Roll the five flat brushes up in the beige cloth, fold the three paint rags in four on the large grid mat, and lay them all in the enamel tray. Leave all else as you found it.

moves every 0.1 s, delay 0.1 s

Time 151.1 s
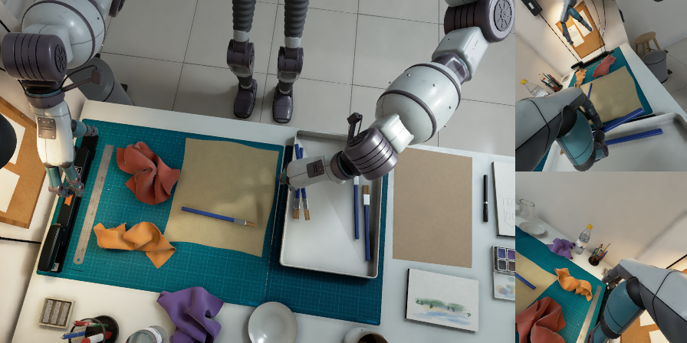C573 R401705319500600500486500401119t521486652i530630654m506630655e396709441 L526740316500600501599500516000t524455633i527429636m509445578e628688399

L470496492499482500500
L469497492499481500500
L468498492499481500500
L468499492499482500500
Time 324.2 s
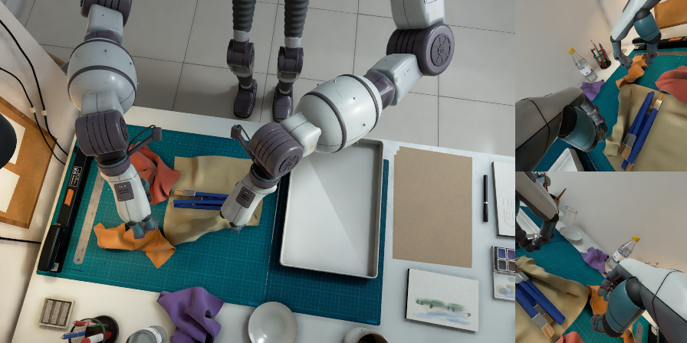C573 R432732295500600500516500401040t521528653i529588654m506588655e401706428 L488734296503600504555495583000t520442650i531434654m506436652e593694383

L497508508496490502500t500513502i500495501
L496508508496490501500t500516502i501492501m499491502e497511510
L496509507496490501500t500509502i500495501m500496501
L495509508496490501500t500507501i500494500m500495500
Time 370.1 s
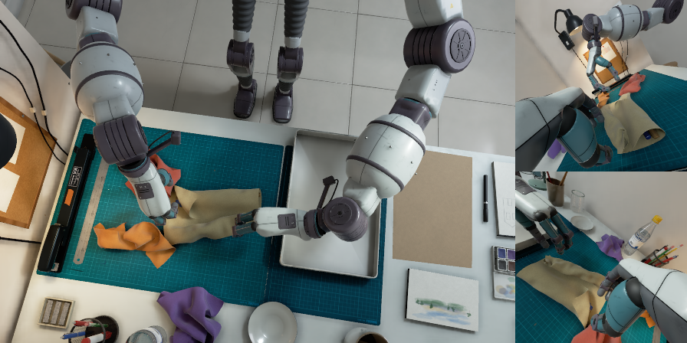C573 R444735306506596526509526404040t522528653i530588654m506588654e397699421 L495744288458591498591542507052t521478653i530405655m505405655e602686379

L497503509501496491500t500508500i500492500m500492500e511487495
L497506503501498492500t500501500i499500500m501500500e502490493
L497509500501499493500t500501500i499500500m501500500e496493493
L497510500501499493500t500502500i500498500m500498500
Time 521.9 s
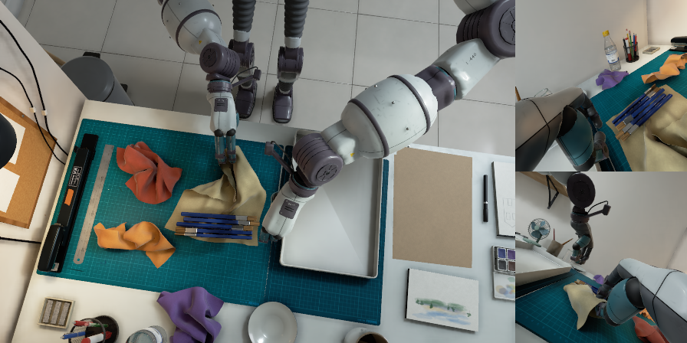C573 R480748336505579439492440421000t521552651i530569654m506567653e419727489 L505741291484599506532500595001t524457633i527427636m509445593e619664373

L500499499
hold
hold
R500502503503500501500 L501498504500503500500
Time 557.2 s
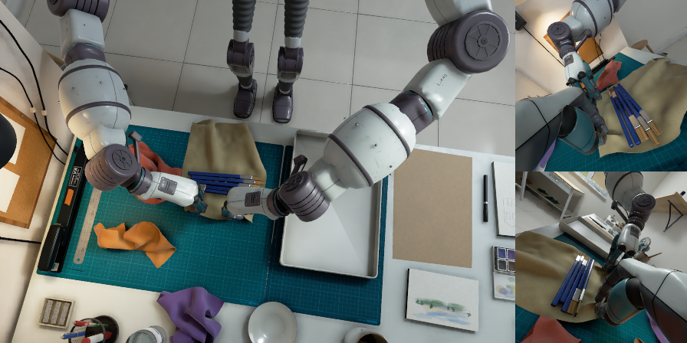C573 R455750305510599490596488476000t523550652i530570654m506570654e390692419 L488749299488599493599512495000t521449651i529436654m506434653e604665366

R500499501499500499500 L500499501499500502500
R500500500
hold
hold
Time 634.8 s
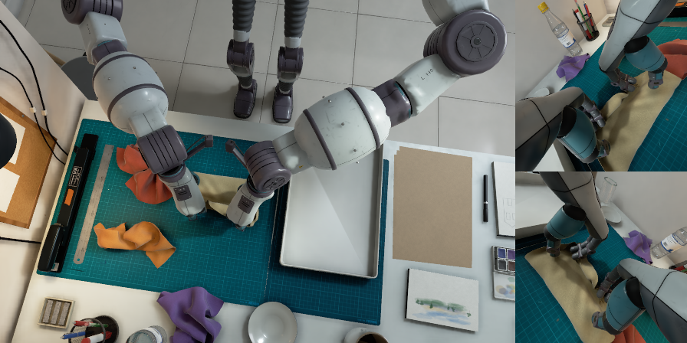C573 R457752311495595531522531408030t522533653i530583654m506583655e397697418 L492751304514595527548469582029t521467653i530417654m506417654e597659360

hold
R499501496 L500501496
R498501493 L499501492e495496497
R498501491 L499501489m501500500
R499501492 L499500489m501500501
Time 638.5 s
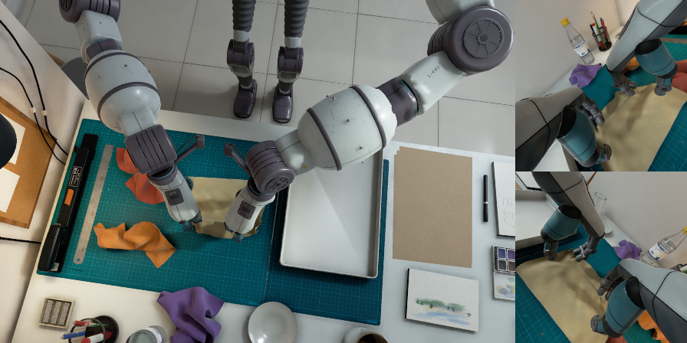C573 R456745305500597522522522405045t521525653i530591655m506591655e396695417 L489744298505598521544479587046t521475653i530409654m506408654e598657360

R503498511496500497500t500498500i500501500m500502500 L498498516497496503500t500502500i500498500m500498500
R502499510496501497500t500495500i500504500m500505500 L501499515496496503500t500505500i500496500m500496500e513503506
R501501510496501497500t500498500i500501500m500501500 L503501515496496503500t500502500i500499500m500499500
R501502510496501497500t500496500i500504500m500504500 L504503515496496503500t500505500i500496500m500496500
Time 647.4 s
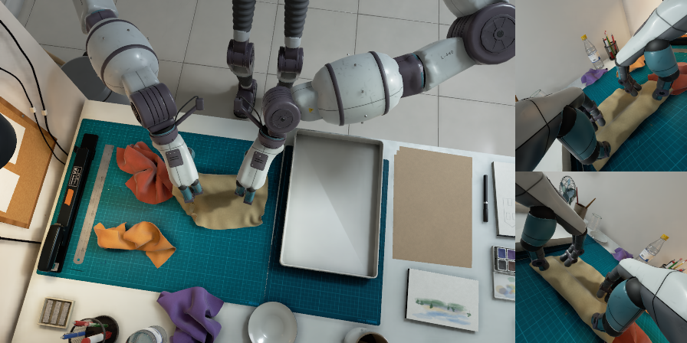C573 R457748319507600499522497402032t522531653i530583654m506583654e386703443 L492747318492600499532503595032t521469653i530416654m506417654e615668373

Rt500505500 Lt500497500
Rt500503499 Lt500497500
R500500500t499500500i500502500m500502500 L500500500t500499500i500499500m500501500
R500500499t499496500i500504500m500504500 L500500499t500501500
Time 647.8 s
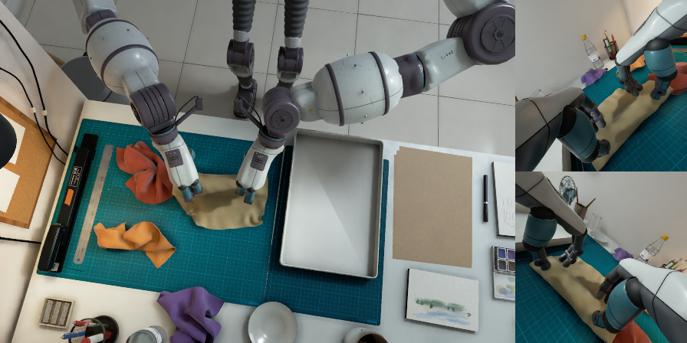C573 R457748319507600499522498402024t522535653i530580654m506580654e386703443 L492747318493600499532503595024t522465653i530420654m506420654e615668373

R501500498t499499500i500502500m500502500 L499500498t500501500m500499500
R502500497500501501500t500496500i500504500m500504500 L499500497500500499500t500504500i500496500m500495500
R502500497t500498500i500502500m500502500 L498500497t500503500m500494500
R501499497t500496500i500504500m500504500 L498499497t500503500i500496500
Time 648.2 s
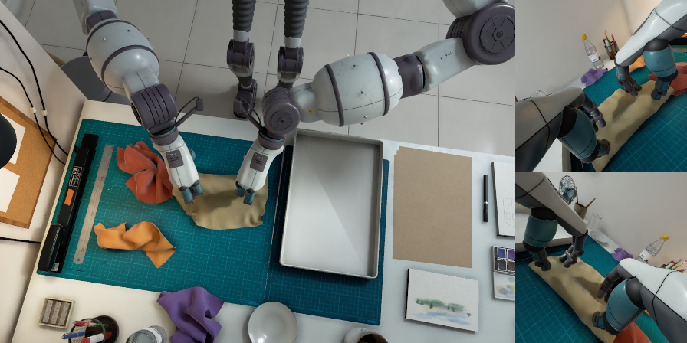C573 R457748319507600499521498402029t521533653i530583654m506583654e387703442 L492747317493600499532503595027t522466653i530418654m506419654e614668373

R501499497500500501500t500498500i500502500m500502500 L499500497500500499500t500501500i500499500
R502499497t500496500i500503500m500503500 L499500497t500503500i500497500m500497500
R502500497t500499500 L499500497t500502500
R501500497500501501500t500496500i500504500m500504500 L499499497t500504500i500496500m500496500
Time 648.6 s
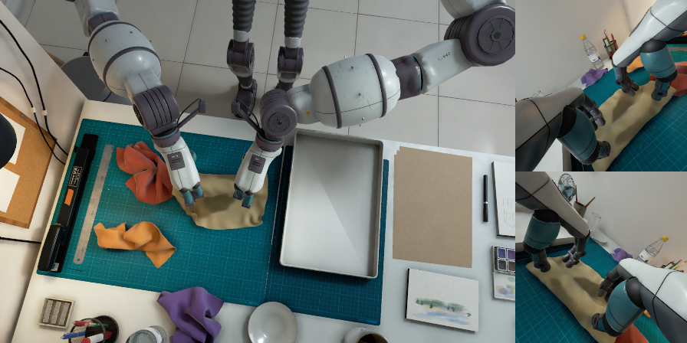C573 R458747317506600499521498402037t521529653i530587654m506587654e388703440 L491746316494600499532502595034t521469653i530415654m506415654e613667372

R501499497t500494500i500506500m500506500 L499499497500500499500t500506500i500494500m500494500
R501502497t500490500i500509500m500509500 L499502498t500509500i500492500m500492500
R500506498t500495500i500505500m500506500 L499507498t500505500i500495500
R500510500t500499500i500501500m500501500 L499510499i500499500m500499500
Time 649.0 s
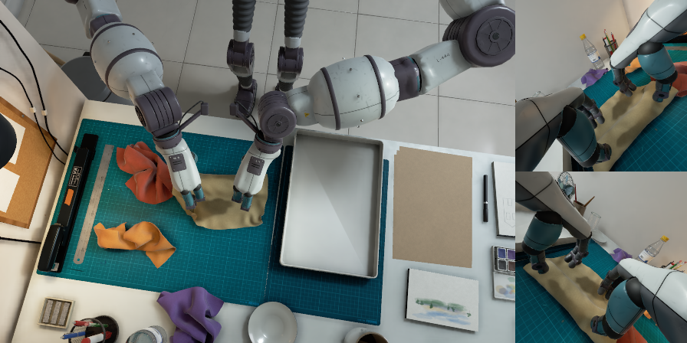C573 R458747316505600499520498402050t521523653i530593654m506594654e389704439 L491746315495600499532502595047t521475653i530408654m506408654e612667371

R500510500t501498500i500502500m500502500 L500510500t500503500i500498500m500498500
R500510500t501494500i500506500m500505500 L500509500t500506500i500494500m500495500
R500510500t500498500i500503500m500504500 L500510500t500503500i500496500m500496500
R500510500t500498500i500501500m500501500 L500511500t500502500
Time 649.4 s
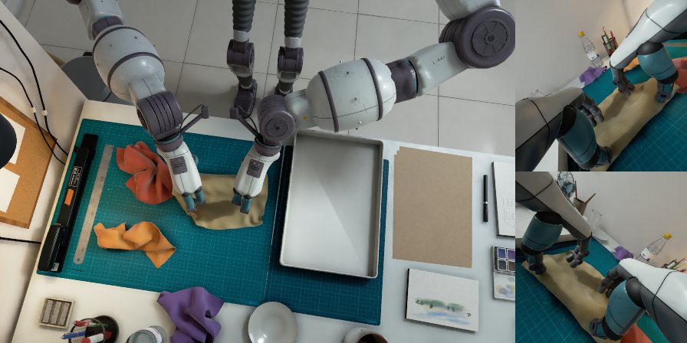C573 R458751316505600499520498402058t521519653i530598654m506598654e390704440 L491750314495600500532502595056t521480653i530404654m506403655e611669372

R500510500t500496500i500503500m500503500 L501511500t500504500i500497500m500497500e498502500
R500509499t500494500i500505500m500505500 L501513500t501507501i500494501m500494500
Lt501508501i500495500
Lt501505501m500497500
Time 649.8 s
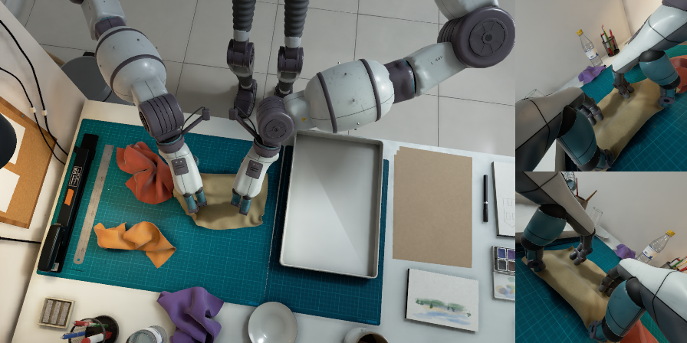C573 R458755316505600499520498402065t521516653i530601654m506601654e391705440 L490751315495600500532501595063t520484652i530400654m506400655e610669371

R500502499t500496500 Lt500500501
Lt500498500
Li500502500m500501500
Rt500500501i500499500m500500501 Lt500494500i500504500m500502500
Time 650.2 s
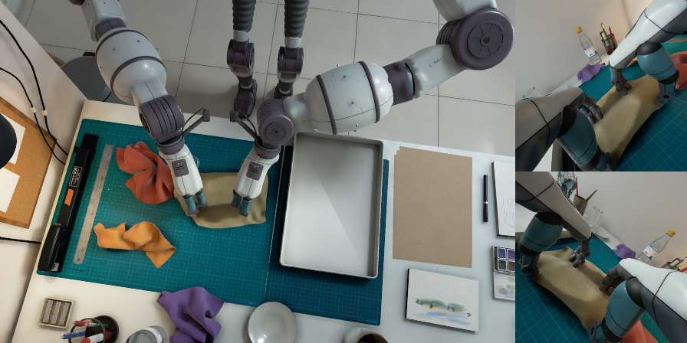C573 R458755316505600499520499402071t521513653i530604654m506604654e391705440 L491754315495600501532501595076t522492654i530396654m506396655e610670372

R500502500t500502500 L501501499
R500502501t500506500i500496500m500499500 L501501500t500494500
R499502502 Lt500494500i500502500m500502500
R499502502m500498500 L501501501i500502500
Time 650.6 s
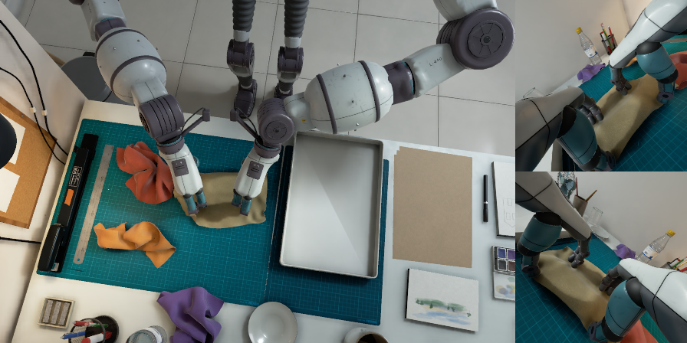C573 R458755316505600499520498402069t521514653i530603654m506604655e391705440 L491754315495600500532501595069t522489653i530400654m506398655e610670372

R499502501t500505500i500498500m500498500 Lt500495500i500503500m500503500
R499502501t500505500i500498500m500497500 L501501501t500496500i500503500m500503500
R499502502 L501501501t500496500i500503500
Rt500505500i500498500m500498500 L501501501t500496500i500503500m500503500
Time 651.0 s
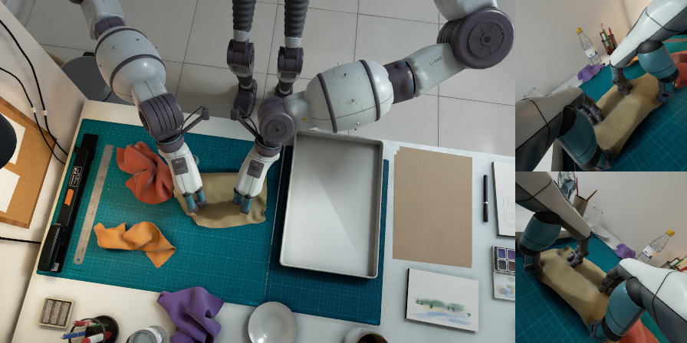C573 R458755317505600500520499402062t522517653i530599654m506602655e390705441 L491754316495600500532502595062t522485653i530403654m506400655e611671372

R499502501i500498500m500498500 L501501501t500496500i500503500
R499503501t500504500i500498500m500498500 L501501501t500496500m500503500
R499503502t500504500i500498500m500498500 L501501501t500496500i500503500m500503500
Rt500504500i500498500m500498500 L501501501t500496500
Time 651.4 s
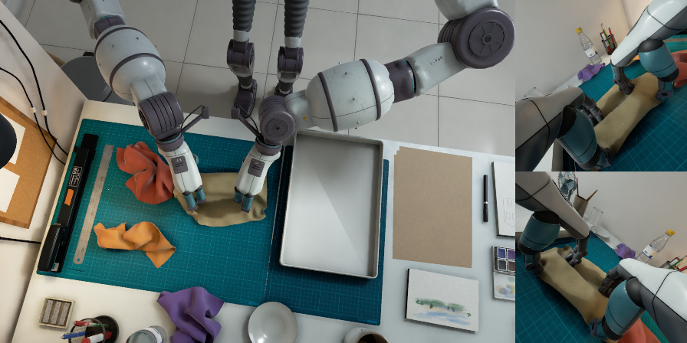C573 R458755318505600500520499402057t522520653i530597655m506599654e390705442 L491754316495600500532502595056t522481653i530406654m506403655e611671373

R498503501i500498500m500498500 L501501501t499496500i500503500m500503500
R498503501t500503500i500498500m500498500 L501501501t499496500i500503500
R498503502t500504500i500498500m500498500 L501501501t499496500i500504500m500502500
Ri500497500m500498500 L501501501t499496500m500502500
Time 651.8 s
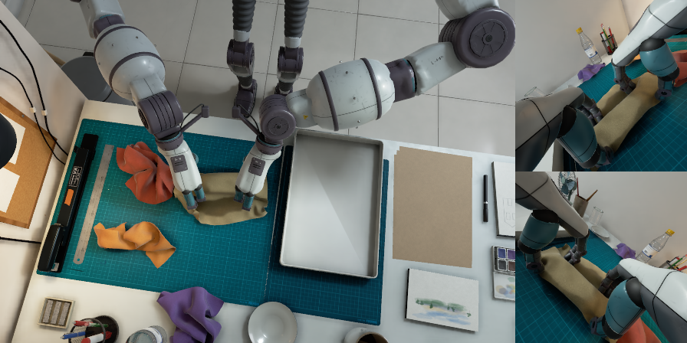C573 R457755318505600500520499402052t522523653i530595655m506597654e389705442 L492754317495600500532502595052t522479653i530407655m506407655e612671373

R499503502m500498500 L501501502t499495499i500505499
R499503502t499503500i500497500m500498500 Lm500502499
R498503502m500498500 L501502501t500495499i500505499
R498503502t500503500i500497500m500498500 L501502502
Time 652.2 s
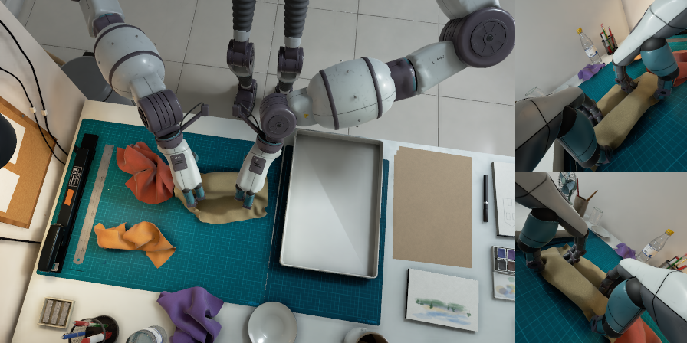C573 R457755319505600500520499402046t522526653i530593655m506594654e389705443 L492754318495600500532502595048t522477653i530408654m506409654e612671373

R498503502m500498500 Lm500501500
R498503502t499502500 L501502502
R498503502t499502500i500495500m500498500 L501502502
R498503502 L502502502
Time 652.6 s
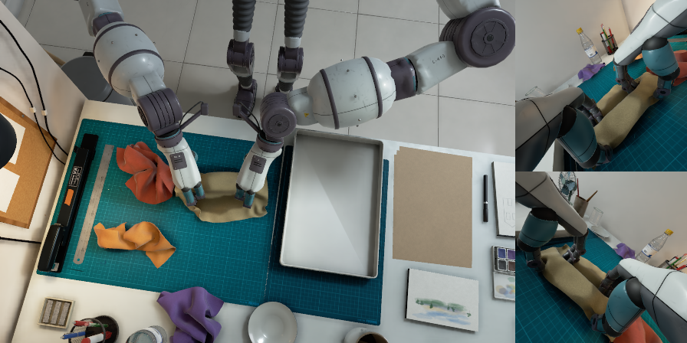C573 R457755320505600499520498402043t522529653i530594655m506592654e388705444 L492754318495600500532502595047t522476653i530408654m506410654e613671374

R498503502t499502500i499494499 L501502502
Rm500498500
Rt499502500 L501502501t499497500
Ri500494499
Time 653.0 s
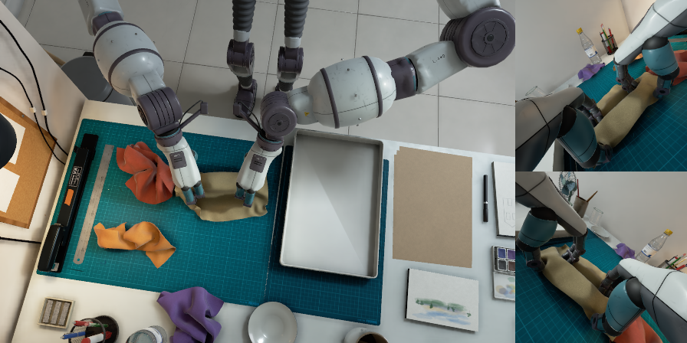C573 R457755320505600499520498402042t523530653i530593655m506591654e388705445 L492754319495600499532502595046t522476653i530408654m506410654e613671374

hold
hold
hold
Rt499503499
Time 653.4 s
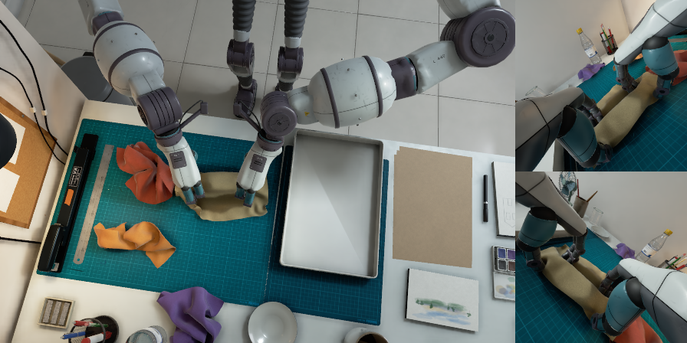C573 R457755320505600499520498402041t523530653i530593655m506590655e388705445 L492754319495600499532502595046t523475653i530408654m506410654e613671374

hold
hold
hold
hold
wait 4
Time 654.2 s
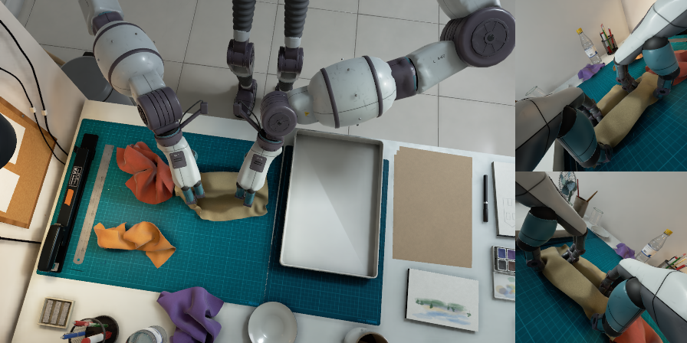C573 R457755320505600499520498402041t523530653i530593655m506590655e388705445 L492754319495600499532502595046t523476653i530408654m506410654e613671374

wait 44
Rt499503500
hold
hold
hold
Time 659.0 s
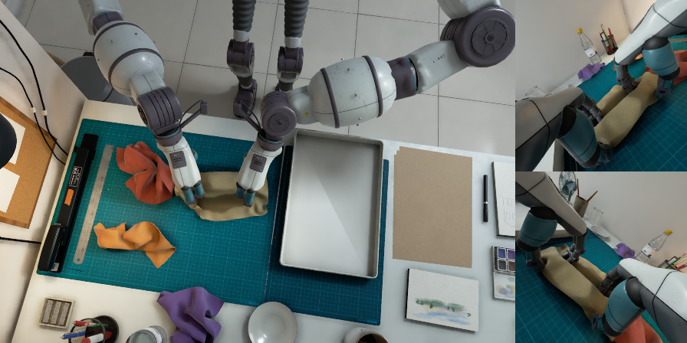C573 R457755321505600499520498402041t523530653i530593655m506590655e388705445 L492754319495600500532502595046t523476653i530408654m506410654e613671374

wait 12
R499502500 Lt499497500
R499501499 L501501499
L501500498
R498500499 Lm500501500
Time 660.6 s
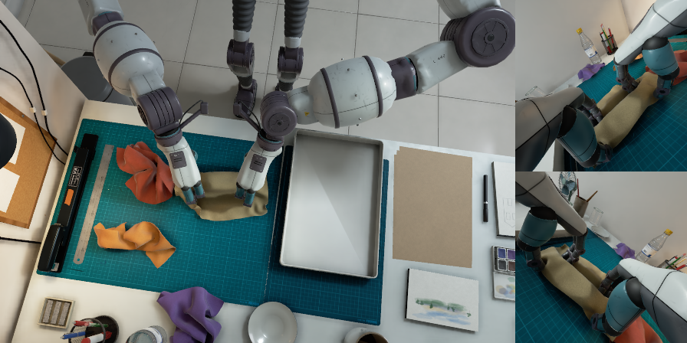C573 R457755320505600499520498402041t522529653i530593655m506590655e388705444 L492754319495600500532502595046t522475653i530408654m506410654e613671374

L500500499i500505500
R499500499
Lt499496500
L501501500m500501500
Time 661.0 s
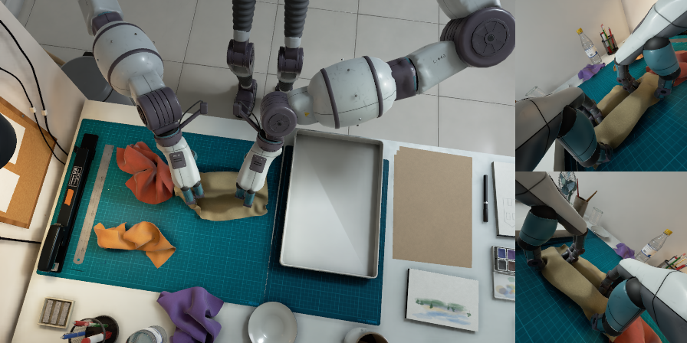C573 R456755320505600499520498402041t523529653i530592655m506590654e388705444 L492754319495600500532502595044t523475653i530410655m506411654e613671374

Li500505499
Lt499495499m500502500
hold
hold
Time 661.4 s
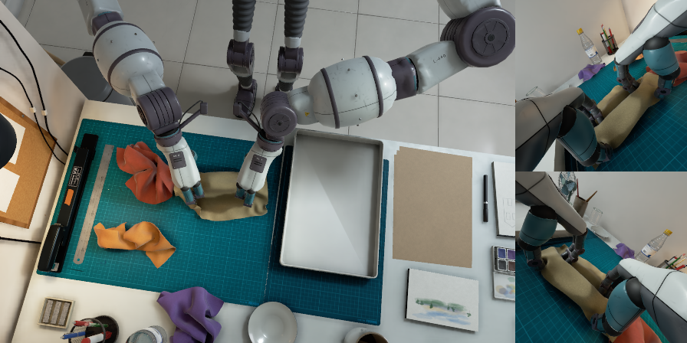C573 R456755320505600499520498402041t523529653i530592655m506590654e388705444 L492753319495600499532502595043t523475654i530410655m506412654e613671374

hold
hold
hold
hold
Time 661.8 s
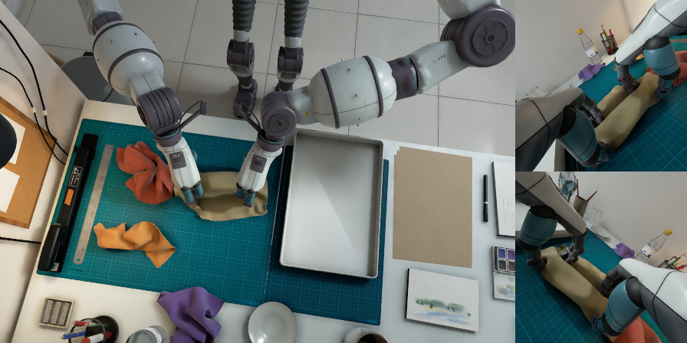C573 R456755320505600499520498402041t523529653i530591655m506590654e388705444 L493753319495600499532502595042t523475653i530411654m506413654e613671374

hold
hold
hold
hold
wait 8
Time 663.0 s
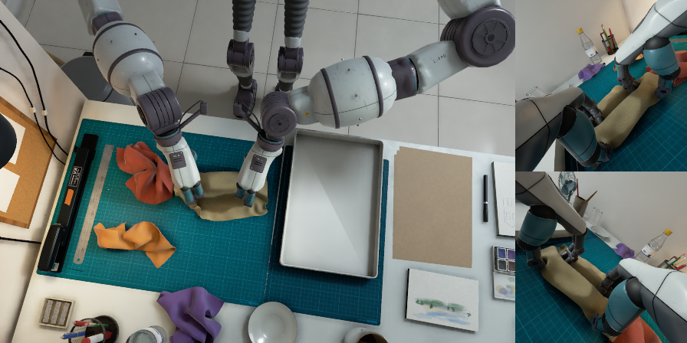C573 R456755320505600499520498402041t523529653i530591655m506590654e388705444 L493754319495600500532502595042t523475653i530411654m506413654e613671374

hold
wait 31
R500499500 L500500500
R500498500 L500498500
R499497500 L500497500
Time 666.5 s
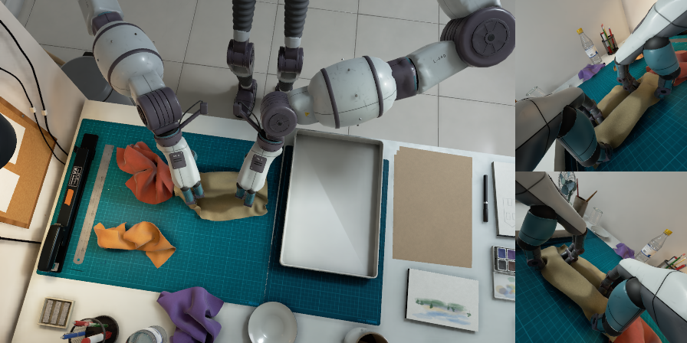C573 R456755320505600499520498402041t523529653i530591655m506590654e388705444 L493753319495600500532502595042t523474653i530411654m506413654e613671374

R499497500 L500497500
R500497500i500496500m500499500 L500497500
R500497500t499504499 L500497499
R500497500 L500497499i499503500
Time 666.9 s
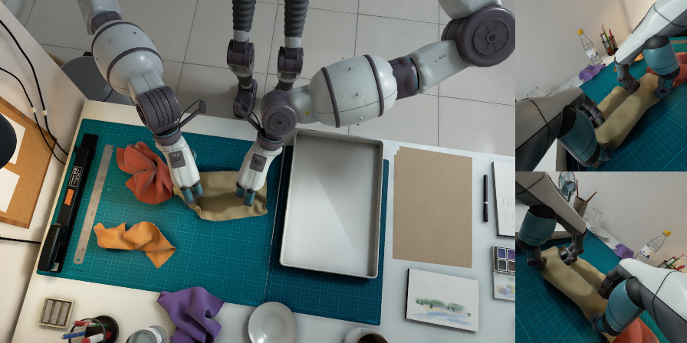C573 R456753320505600499520498402039t522529653i530589654m506589654e388705444 L492752319495600499532502595039t522473653i530413654m506413654e613671374

R500497500i500497499m500499499 L500497500m500501500
R500497500m500499500 L500497500t500498500
R500497500 L500497500t500498500i500502500m500501500
Rt500502500i500499500 Li500501500
